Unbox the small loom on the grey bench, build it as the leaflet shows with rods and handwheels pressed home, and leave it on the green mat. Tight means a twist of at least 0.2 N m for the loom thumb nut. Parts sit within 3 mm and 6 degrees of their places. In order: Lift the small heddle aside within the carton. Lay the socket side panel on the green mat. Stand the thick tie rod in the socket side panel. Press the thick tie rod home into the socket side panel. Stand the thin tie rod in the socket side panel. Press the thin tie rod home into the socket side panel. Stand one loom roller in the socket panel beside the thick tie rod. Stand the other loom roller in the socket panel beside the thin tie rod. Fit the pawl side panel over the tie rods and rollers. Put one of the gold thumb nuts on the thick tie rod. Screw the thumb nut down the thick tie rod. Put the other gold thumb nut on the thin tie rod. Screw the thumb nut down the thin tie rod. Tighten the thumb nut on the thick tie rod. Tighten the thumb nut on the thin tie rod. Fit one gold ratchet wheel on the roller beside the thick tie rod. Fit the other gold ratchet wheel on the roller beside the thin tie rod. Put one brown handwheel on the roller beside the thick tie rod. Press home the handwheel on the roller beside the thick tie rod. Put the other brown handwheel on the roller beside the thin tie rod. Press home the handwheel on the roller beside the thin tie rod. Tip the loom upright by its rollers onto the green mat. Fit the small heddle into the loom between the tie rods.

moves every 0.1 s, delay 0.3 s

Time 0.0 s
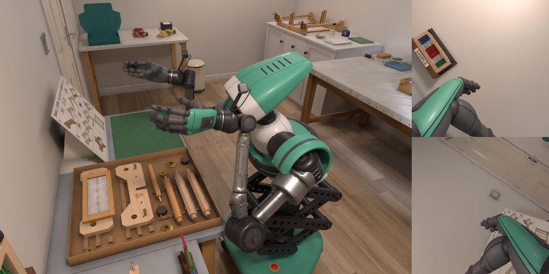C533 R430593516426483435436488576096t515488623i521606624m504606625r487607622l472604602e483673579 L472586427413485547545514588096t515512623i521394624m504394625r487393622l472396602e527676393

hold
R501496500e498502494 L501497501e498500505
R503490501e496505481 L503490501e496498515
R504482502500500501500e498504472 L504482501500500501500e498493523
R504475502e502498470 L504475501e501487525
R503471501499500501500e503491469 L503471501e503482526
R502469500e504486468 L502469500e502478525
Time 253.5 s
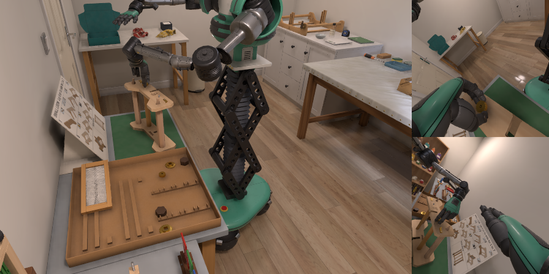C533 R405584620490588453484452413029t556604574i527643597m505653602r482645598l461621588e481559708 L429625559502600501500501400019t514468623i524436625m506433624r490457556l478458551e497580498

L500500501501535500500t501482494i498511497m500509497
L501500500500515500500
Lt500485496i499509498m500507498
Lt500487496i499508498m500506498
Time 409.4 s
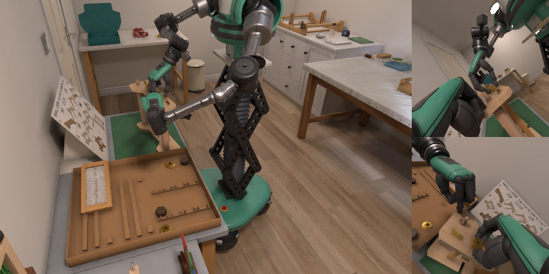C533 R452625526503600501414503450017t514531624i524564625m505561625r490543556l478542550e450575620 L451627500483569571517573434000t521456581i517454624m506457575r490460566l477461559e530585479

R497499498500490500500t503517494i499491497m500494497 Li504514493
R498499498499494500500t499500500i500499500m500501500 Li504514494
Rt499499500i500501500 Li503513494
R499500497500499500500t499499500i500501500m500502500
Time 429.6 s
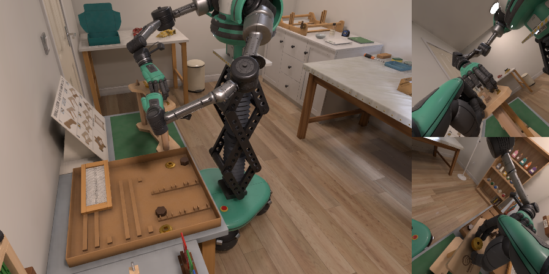C533 R451625526504600502565498424023t515527624i524566626m506565625r490540566l478539560e447567621 L451628500483569571517573433000t521456581i517453624m506457575r490460566l477461559e530585479

R500501498501511500500t503529488i497483494m500487495r500500497l501500497e496495509
R500501499501516501500t503530487i497481493m499486494r500500497
R499501499501517501500t503522492i497485496m499490497l501500498
R499501498500517500500t504520493i498487496m500491497r500500497l500500498 Li504516493
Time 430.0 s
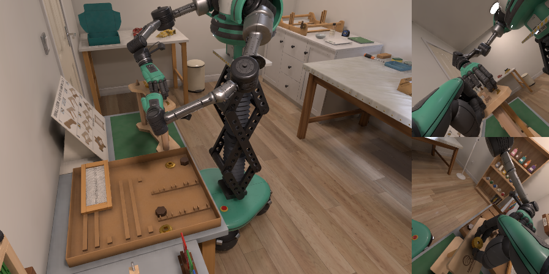C533 R451625526504600502559499420018t514531623i524565625m506563624r491540563l479539557e446566623 L451628500483569571517573434000t521456581i517452625m506457575r490460566l477461559e530585479

R499501498501518500500t506520493l500500498
R499501499501518500500t506523492i498487496m500490496r499500497l500500498
R499501499501517501500t506525490i497486495m499489495l500501498e496488507
R499501498501517501500t506526490r500501498l500501498 Li504517493
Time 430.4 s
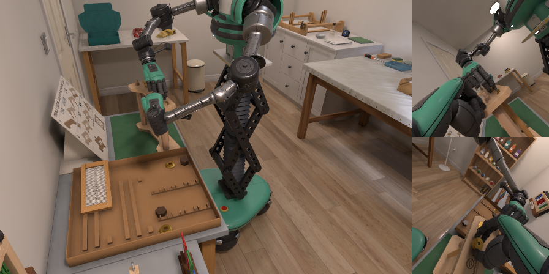C533 R451625526504600502538500408018t513531624i525564625m506563624r491540560l479539554e444564628 L451628500483569571517573433000t521456581i517452625m506457575r490460566l477461559e530585479

R499501498501517500500t506528489i497484495m499488495
R498501498500513500500r500501499l500501499
R498501498500507500500t506529488i497484494m500488495r499501499l500501499
Ri496483494
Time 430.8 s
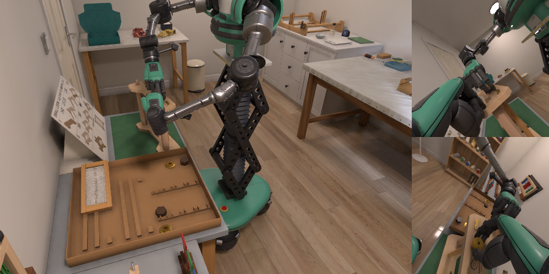C533 R451625526504600502515501401018t514531624i524564625m506563624r490541557l479540552e443560630 L451627500483569571517573433000t521456581i517453624m506457575r490460566l477461559e530585480

Rt507531487m500487495r500501499
Li503514494
hold
hold
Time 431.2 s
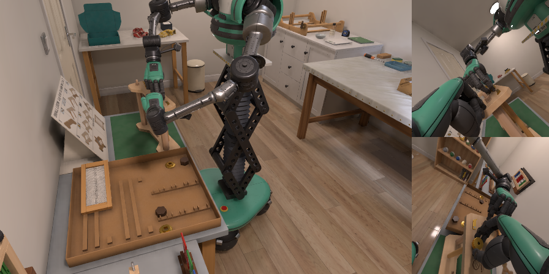C533 R451624526504600502509501400018t514531624i524564625m506563624r490542556l478541551e442559630 L451627501483569571517573433000t521457581i517454624m506457575r490460566l477461559e530585480

R498502498501508500500
R498502498502516501500 Li503513494
R498502498502520501500e499491497
R499502498501521501500 Li503514493
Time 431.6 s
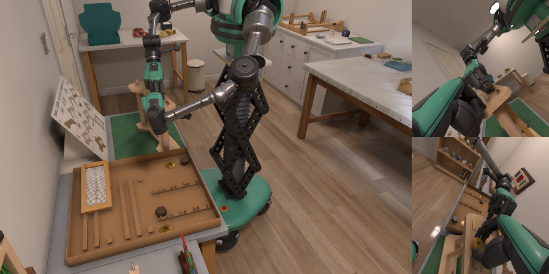C533 R451624526504600502506502400018t515530624i523564625m506562624r490542556l478541551e442559630 L451627500483569571517573433000t521457581i517454624m506457575r490460566l477461559e530585480

R499502498501521500500 Li503514493
R499502498501521500500 Li503513494
R499502498501520501500 Li503515493
R499502498501520501500
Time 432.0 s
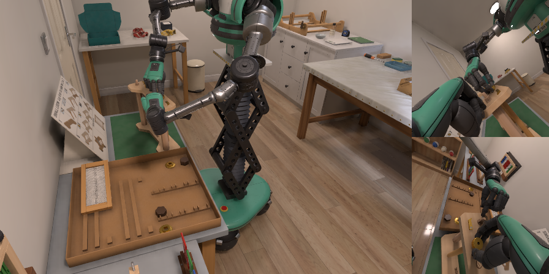C533 R451624526504600502478503403018t516530624i523564625m506562624r490542556l478541551e442556630 L451628500483569571517573433000t521456581i517452624m506457575r490460566l477461559e530585480

R499502498501521501500t504532486m499489495r499501500e502501491
R498502498501521501500
R498502497501521501500
R498502498502520500500
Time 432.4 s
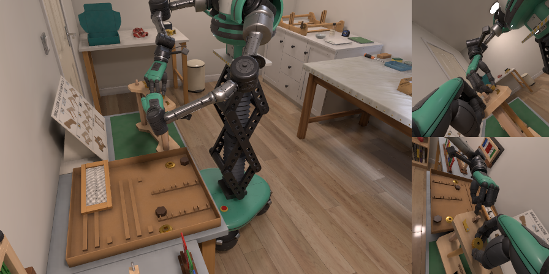C533 R451625526504600502452504413018t516530624i523564625m506562624r490542556l478541551e443557627 L451628500483569571517573433000t521456581i517452625m506457575r490460566l477461559e530585480

R498502498502520500500
R498502498501521501500 Li504516492
R498502498501521501500e506502484
R498502498501520501500 L501511500i504517492
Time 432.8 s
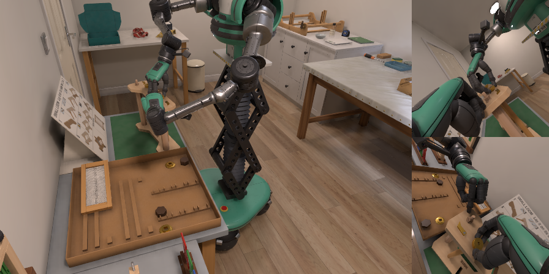C533 R451625526504600502430505429018t514530624i523564625m505562624r489543556l478541551e444559623 L451628500483569571517573433000t521456581i517452625m506457575r490460566l477461559e530586479

R498501498501513501500 Li503515493
hold
R498501499501501500500 Li503516493
hold
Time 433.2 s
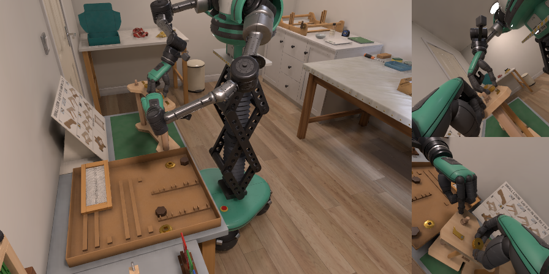C533 R451625525504600502414504449018t513530624i523564625m505562624r489543556l478541551e446560618 L451628500483569571517573434000t521456581i517452624m506457575r490460566l477461559e530585480

Li504517493
R498502498500499500500 Li503516493
R498502498500494499500
R498502499500490499500t506525491i499487496m500491497
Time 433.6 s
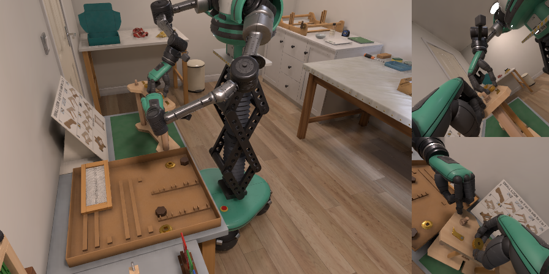C533 R451625526504600503414504450018t513531624i523564625m505562624r489543556l478541551e446560617 L451628500483569571517573434000t521456581i517452625m506457575r490460566l477461559e530585480

R498502499500492499500t502509498i500495499m500497499
Rt499500500i500501500m500501500
Rt498499500i499501500m500502500
Rt498499500i499502500m500502500
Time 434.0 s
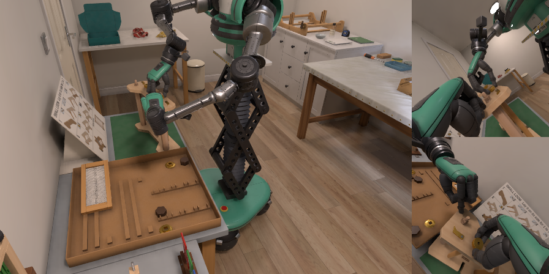C533 R451625526504600502419505442018t515530624i524564626m505562624r489543556l478541551e445559620 L451628500483569571517573433000t521456581i517453624m506457575r490460566l477461559e530585480

Rt499499499i500502500m500503500
Rt500494499i500506499m500506500r500499501l500499501
Rt500493500i500508500m501506501r500499504l500499504
Rt501494500i501508500l500499503
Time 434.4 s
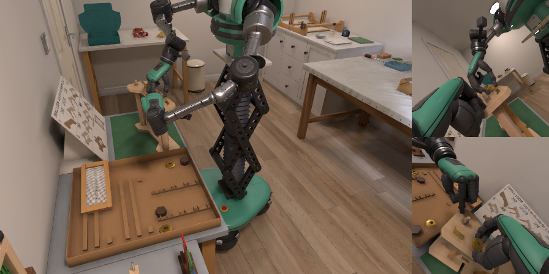C533 R451625525504600502419505441023t514527624i523566625m505565624r489543556l478541551e445559620 L451628500483569571517573434000t521456581i517452625m506457575r490460566l477461559e530585480

Rt501495501i501506501r500499507l501499506
Rt501497501i501504500m501502500l501499504
Rt501501500r500499504l501499503
Rt500503500i500501500
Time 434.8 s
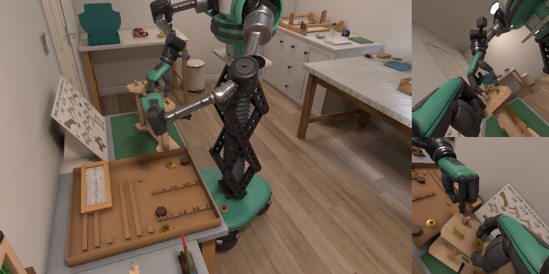C533 R451625525504600502419505441036t514520624i524573625m506570625r490541561l478540556e445559620 L451628500483569571517573434000t521456581i517452625m506457575r490460566l477461559e530585480

Rr500500501l500500501
hold
R498501499500499500500t500499500i500497500
R497502499500494499500t501508499m500497500
R497502500499486499500r500500498l501500499
R497502500499470499500l501500498e493494519 Li503515493
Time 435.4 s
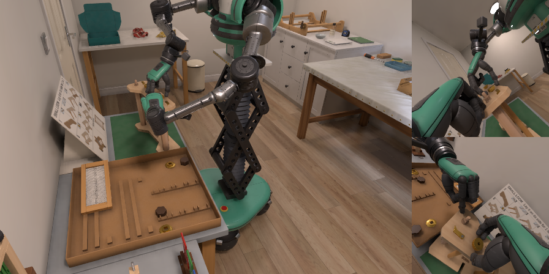C533 R451625525504600502419505441037t515521624i524575625m507571625r490540565l478539559e445559620 L451628500483569571517573434000t521456581i517452625m506457575r490460566l477461559e530585480

R497502500498456499500t500508499i500498500m500498500r500500498
R497503499498452498500t498496500i500499500m500503500r500500502l500500501e493488520
R498503499498454498500t498493501
R498502499498457498500t497492501i500500501l500500502 Li503516493
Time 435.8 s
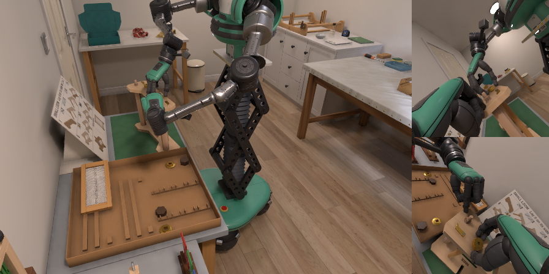C533 R451625526504600503439505421028t517527624i524572625m507568625r490540564l479539558e443557627 L451628500483569571517573433000t521456581i517452625m506457575r490460566l477461559e530585480

R499502499498459498500t498494501
R499502498498460499500
R500502498498457499500t499498500e509531489
R500502498498453498500
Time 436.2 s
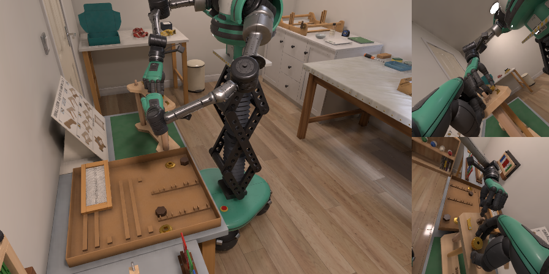C533 R450624526504600502498503400034t515522624i524571625m507571625r490540566l478539560e442556630 L451628500483569571517573433000t521456581i517451625m506457575r490460566l477461559e530586479

R500502499498459498500t500502500
R501502498499476498500t501503500
hold
Rt500503499
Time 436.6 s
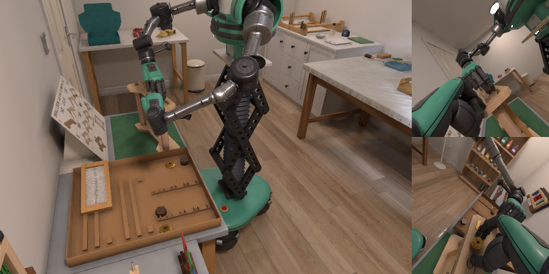C533 R450625526504600502554499416037t514519625i523571626m507571625r490540566l478539560e446566623 L451628500483569571517573433000t521456581i517452624m506457575r490460566l477461559e530585480

R499502499t500504499
R499502498500500500500i500500499
R499502497t500501500
R500502497500500501500t500499500
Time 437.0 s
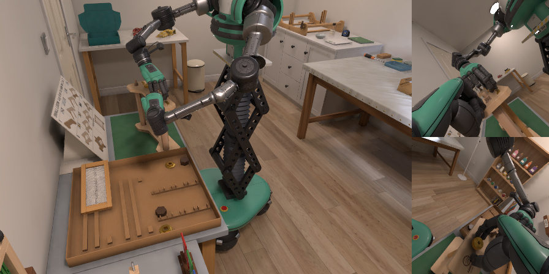C533 R450625526505600502565498424035t515522624i524571626m507571625r490540566l478539560e447567621 L451628500483569571517573433000t521456581i517452625m506457575r490460566l477461559e530585480

hold
R499502498
Rt500500501
hold
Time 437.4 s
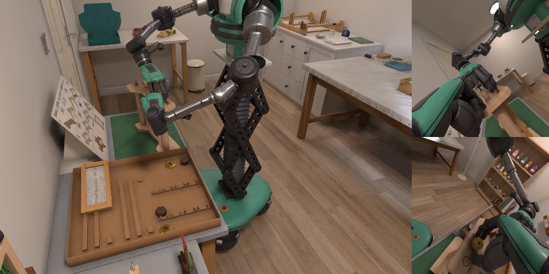C533 R450625525504600502565499424034t515522624i524571625m507571625r490540566l478539560e447567621 L451628500483569571517573433000t521456581i517452625m506457575r490460566l477461559e530585480

hold
R499503498
Rt499501500
Rt499501500
R498503498500503499500
R499503498500509499500
R499503499500515500500t498501499
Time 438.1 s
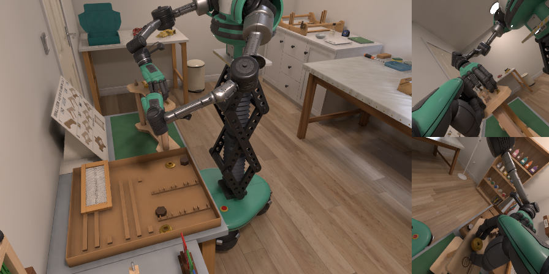C533 R450625525504600502565499424035t516522625i524571625m507571625r490540566l478539560e447566620 L451628500483569571517573433000t521456581i517452625m506457575r490460566l477461559e530585480

R500503499500517500500
R499503499501518500500t500502499 Li503515493
R500503499501518500500t502502500
R500502499500518500500
